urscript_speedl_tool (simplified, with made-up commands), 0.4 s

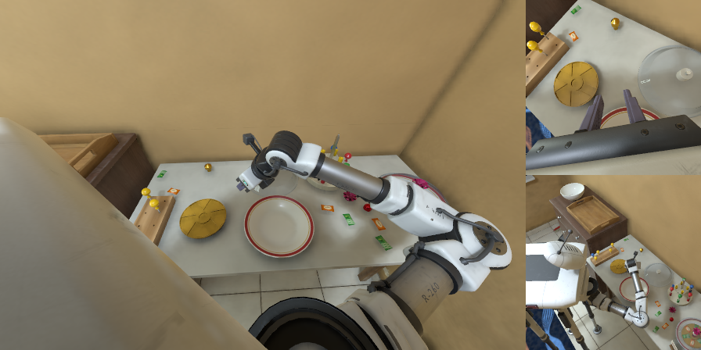R -54 400 382, -44 82 37, 63 -2 78, 36. Base. Head 34 44. Camera 1330, 0 69 72, 100 0 0

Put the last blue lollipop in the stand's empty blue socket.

speedl(in_tool([0.080, -0.223, 0.058, 0.38, 0.00, -0.54]), a=5)
rq_move(171)
set_base([0.000, 0.000, 0.000])
set_head([0.00, 0.00])
